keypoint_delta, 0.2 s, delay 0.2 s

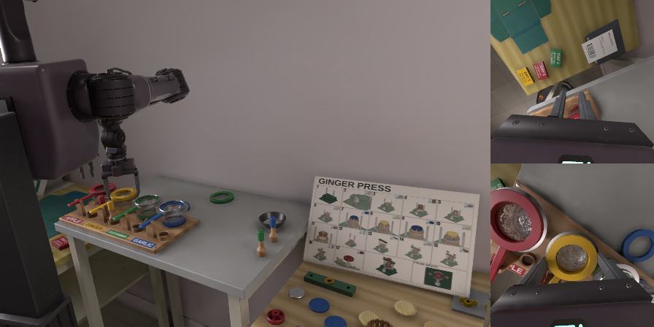R -488 548 1321, 0 100 0, 99 0 14, 96. L -674 524 1467, 0 100 0, 88 0 47, 24. Base. Camera 636, -2 33 94, 100 7 0

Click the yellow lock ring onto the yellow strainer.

R500516499513499501489499498 L500500499 B500500500
